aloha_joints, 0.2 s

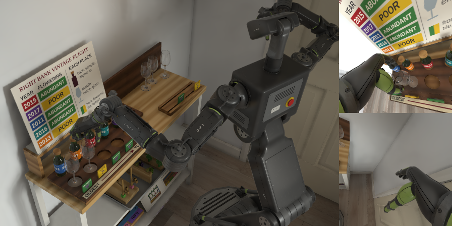R joints 103 78 -61 129 -96 104 -119, 364 -330 332, 0 0 -100, 96 -27 0, 96, tips 15 -12 123, 21 106 124, 4 106 125, -13 107 122, -28 104 102. L joints 114 113 -97 98 64 -74 30, 295 684 193, 1 1 -100, -69 -72 -2, 63, tips 15 -7 125, 24 -85 125, 6 -86 126, -10 -41 61, -22 -40 55. Torso joints 431. Base. Camera -748 1101 1256, 60 -47 -65, -59 -81 4
[1.996, 1.972, -1.687, 1.702, 1.110, -1.285, 0.527, 0.66, 0.015, -0.007, 0.125, 0.024, -0.085, 0.125, 0.006, -0.086, 0.126, -0.010, -0.041, 0.061, -0.022, -0.040, 0.055, 1.793, 1.368, -1.071, 2.258, -1.678, 1.822, -2.072, 1.00, 0.015, -0.012, 0.123, 0.021, 0.106, 0.124, 0.004, 0.106, 0.125, -0.013, 0.107, 0.122, -0.028, 0.104, 0.102, 0.431, 0.000, 0.000, 0.000]

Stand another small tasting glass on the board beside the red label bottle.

[1.982, 1.950, -1.639, 1.790, 1.114, -1.362, 0.585, 0.71, 0.015, -0.005, 0.125, 0.024, -0.088, 0.125, 0.006, -0.088, 0.126, -0.010, -0.040, 0.066, -0.021, -0.040, 0.058, 1.793, 1.368, -1.071, 2.257, -1.678, 1.822, -2.073, 1.00, 0.015, -0.012, 0.123, 0.021, 0.106, 0.124, 0.004, 0.106, 0.125, -0.013, 0.107, 0.122, -0.028, 0.104, 0.102, 0.431, 0.000, 0.000, 0.000]
